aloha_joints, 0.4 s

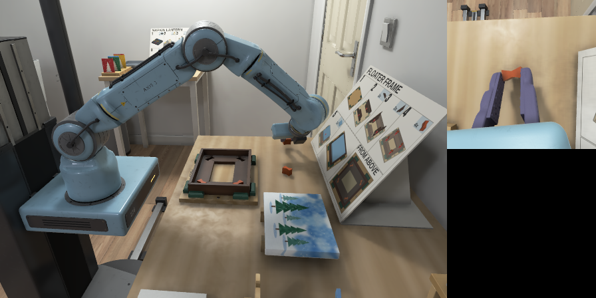R joints -4 52 8 79 26 71 40, 640 225 838, -14 70 -71, 98 20 1, 23. Torso joints 424. Camera 525 -696 1249, -11 89 -44, 99 11 -3
[-0.065, 0.908, 0.148, 1.378, 0.451, 1.244, 0.699, 0.31, 0.424]

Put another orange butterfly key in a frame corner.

[0.008, 0.638, 0.128, 1.791, 0.777, 0.971, 0.738, 0.00, 0.424]
